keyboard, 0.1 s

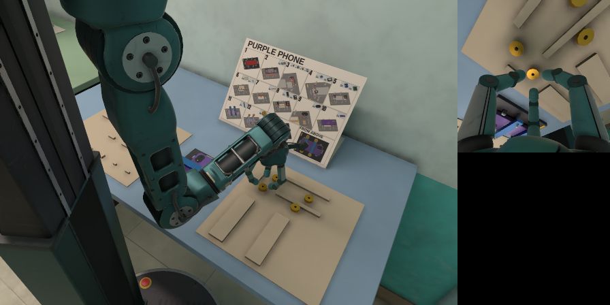R 142 674 615, 0 100 0, -31 0 -95, 34, tips 0 -25 152, 22 13 152, -22 12 152. Base. Camera 719, 4 68 73, 100 -6 0

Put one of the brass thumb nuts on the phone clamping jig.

-
